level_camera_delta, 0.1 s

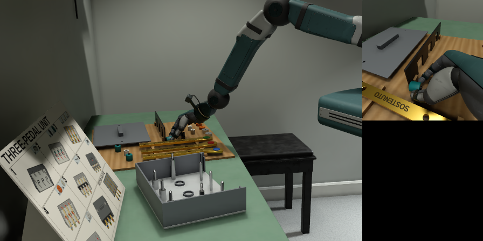R -55 456 1423, -63 74 -24, -26 9 96, 9, tips 15 30 125, 15 64 126, 6 44 74. Base. Camera 1261, -1 27 96, 100 4 0

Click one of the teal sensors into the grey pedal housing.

R500500500500500500491t501509497i502491497m500500498
